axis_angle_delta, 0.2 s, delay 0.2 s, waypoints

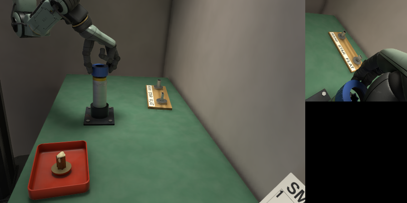R 347 -288 984, 0 0 -100, 96 26 0, 53, tips 20 19 149, 31 92 150, 8 92 150, -14 52 67. Camera 208 -1134 1245, 36 84 -41, 93 -35 10

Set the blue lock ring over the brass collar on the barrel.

position: -0.1 -0.1 -0.6; rotation: -0.01 0.00 1.00 4.0; gripper: 3.8; thumb: 0.3 2.8 -0.6; index: -0.2 -1.4 -0.2; middle: 0.0 -1.2 -0.3; ring: 0.0 0.1 0.0
